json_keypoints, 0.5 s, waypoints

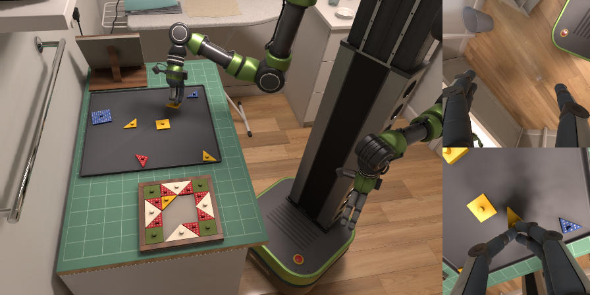R 363 -468 78, 0 0 -100, -80 -61 0, 0, tips 0 -7 145, 12 7 147, -12 5 146. L 212 239 21, 37 24 -90, -89 -20 -41, 126, tips 0 75 145, 12 -74 147, -12 -74 147. Base. Camera 895 369 870, -47 -50 -73, -76 64 5
{"right": {"points": [363.1, -468.3, 197.6, 371.3, -461.8, 77.7, 355.4, -473.9, 77.6], "thumb": [0.0, -6.6, 144.8], "index": [11.5, 7.3, 146.8], "middle": [-11.5, 5.1, 145.5]}, "left": {"points": [168.4, 210.0, 128.8, 147.4, 224.2, -9.3, 277.0, 253.7, 51.3], "thumb": [0.0, 75.2, 145.4], "index": [11.5, -74.1, 146.5], "middle": [-11.5, -74.1, 146.5]}, "base": [0.0, 0.0, 0.000]}

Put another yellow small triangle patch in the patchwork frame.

{"right": {"points": [461.7, -293.1, 202.8, 467.1, -284.7, 82.8, 455.6, -301.1, 82.8], "thumb": [0.0, -4.3, 144.0], "index": [11.5, 3.7, 145.5], "middle": [-11.5, 5.4, 145.6]}, "left": {"points": [168.5, 210.1, 128.8, 147.4, 224.3, -9.3, 277.1, 253.9, 51.1]}, "base": [0.2, 0.0, 0.000]}
